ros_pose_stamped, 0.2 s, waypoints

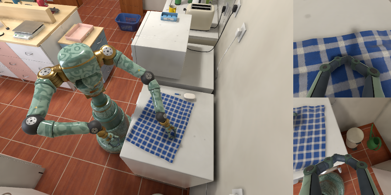R 485 -16 988, 56 32 -77, 50 -87 0, 0, tips 0 -9 91, 0 -5 89. L 572 316 857, 67 22 -71, 31 -95 0, 0, tips 0 11 93, 0 7 91. Camera 770 20 1784, -49 26 -83, 51 86 -3
right_pose: {position: {x: 0.4846, y: -0.0160, z: 0.9876}, orientation: {x: -0.908, y: -0.244, z: -0.330, w: 0.088}}
right_gripper: {position: 0.0000}
right_thumb: {thumb_x: 0.0000, thumb_y: -0.0094, thumb_z: 0.0911}
right_index: {index_x: 0.0000, index_y: -0.0052, index_z: 0.0895}
left_pose: {position: {x: 0.5724, y: 0.3163, z: 0.8573}, orientation: {x: -0.913, y: -0.147, z: -0.375, w: 0.060}}
left_gripper: {position: 0.0000}
left_thumb: {thumb_x: 0.0000, thumb_y: 0.0106, thumb_z: 0.0931}
left_index: {index_x: 0.0000, index_y: 0.0071, index_z: 0.0912}

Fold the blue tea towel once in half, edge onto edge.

right_pose: {position: {x: 0.4844, y: -0.0161, z: 0.9878}, orientation: {x: -0.908, y: -0.244, z: -0.330, w: 0.087}}
right_thumb: {thumb_x: 0.0000, thumb_y: -0.0024, thumb_z: 0.0876}
right_index: {index_x: 0.0000, index_y: -0.0152, index_z: 0.0820}
left_pose: {position: {x: 0.5883, y: 0.3293, z: 0.8556}, orientation: {x: -0.909, y: -0.160, z: -0.379, w: 0.067}}
left_thumb: {thumb_x: 0.0000, thumb_y: -0.0207, thumb_z: 0.0679}
left_index: {index_x: 0.0000, index_y: 0.0355, index_z: 0.0478}
